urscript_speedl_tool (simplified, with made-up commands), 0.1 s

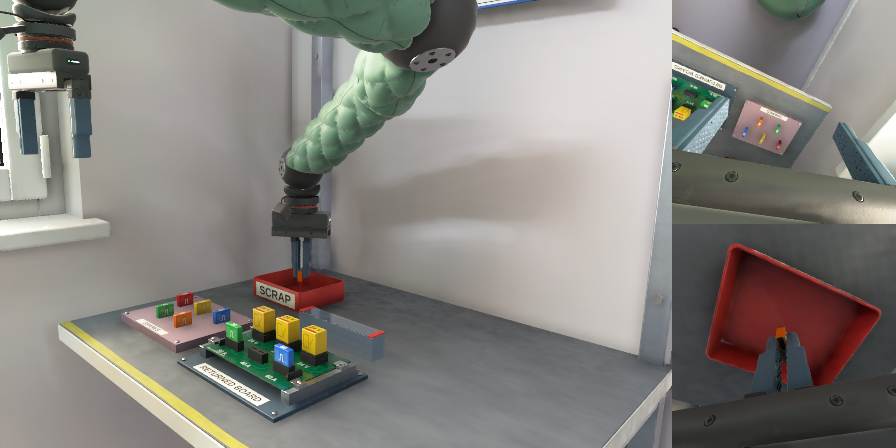R -65 286 1053, 0 100 0, -99 0 17, 8. L -373 31 722, 0 100 0, -85 0 53, 110. Camera 342, 0 18 98, 100 -1 0

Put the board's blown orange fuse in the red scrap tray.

right: speedl(in_tool([0.004, -0.002, 0.058, 0.00, 0.00, 0.00]), a=5)
right: rq_move(255)
left: speedl(in_tool([0.005, -0.004, -0.003, 0.00, 0.00, 0.00]), a=5)
left: rq_move(0)
